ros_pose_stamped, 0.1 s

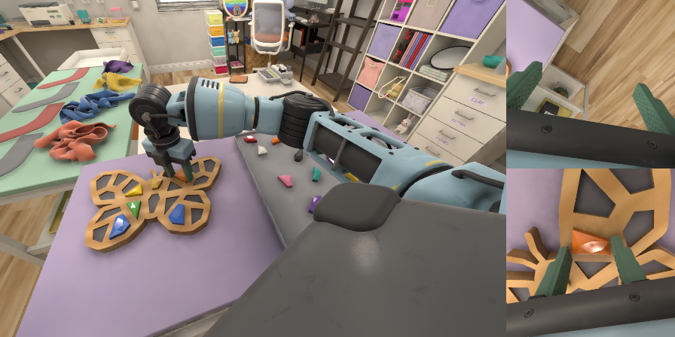R 600 -148 37, 1 1 -100, -86 -51 -1, 48. L 414 335 286, 0 0 -100, 0 100 0, 110. Base. Head -43 46. Camera 198 -55 432, 51 -47 -72, -68 -73 0
right_pose: {position: {x: 0.5997, y: -0.1482, z: 0.0366}, orientation: {x: -0.869, y: 0.494, z: -0.002, w: 0.006}}
right_gripper: {position: 0.0481}
left_pose: {position: {x: 0.4136, y: 0.3355, z: 0.2861}, orientation: {x: 0.000, y: 1.000, z: 0.000, w: 0.000}}
left_gripper: {position: 0.1100}
base: {forward: 0.0000, left: 0.0000, turn_left: 0.000}
head: {pan: -0.749, tilt: 0.800}

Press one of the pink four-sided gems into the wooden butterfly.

right_pose: {position: {x: 0.5997, y: -0.1481, z: 0.0386}, orientation: {x: -0.870, y: 0.494, z: -0.002, w: 0.005}}
right_gripper: {position: 0.0581}
left_pose: {position: {x: 0.4136, y: 0.3356, z: 0.2859}, orientation: {x: 0.000, y: 1.000, z: 0.000, w: 0.000}}
base: {forward: -0.0001, left: -0.0001, turn_left: 0.000}
head: {pan: -0.747, tilt: 0.800}
